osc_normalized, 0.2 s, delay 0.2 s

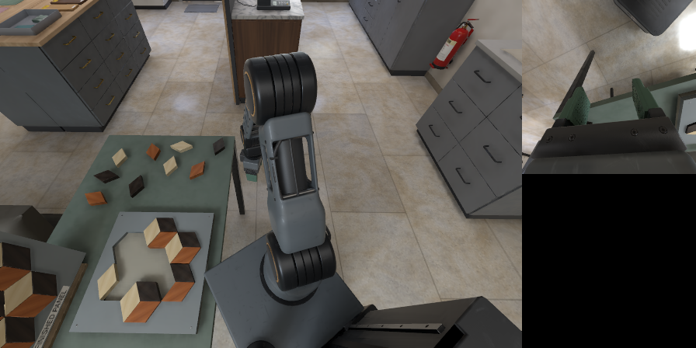R 424 -113 933, 0 0 -100, -70 71 0, 68. Base. Camera 0 127 1600, 48 -31 -82, -54 -84 0

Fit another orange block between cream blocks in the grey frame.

[0.000, 0.000, 0.000, 0.000, 0.000, 0.000, -0.45, 0.348, 0.017, 0.168]
